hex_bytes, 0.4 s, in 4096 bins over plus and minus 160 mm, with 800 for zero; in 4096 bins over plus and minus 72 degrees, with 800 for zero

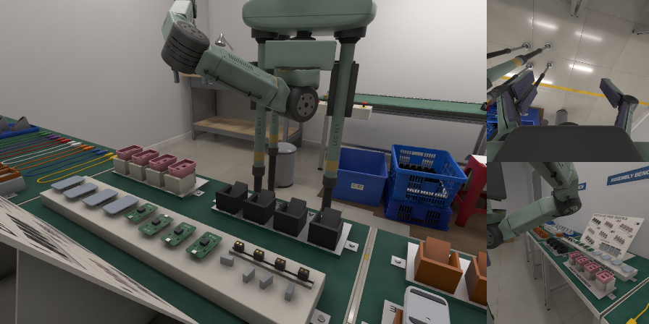R -196 118 1038, 0 100 0, -94 0 33, 108. Base. Camera 309, 0 39 92, 100 -1 0

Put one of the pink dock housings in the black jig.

CD75B68D57FF7FF8568AB8047FD800
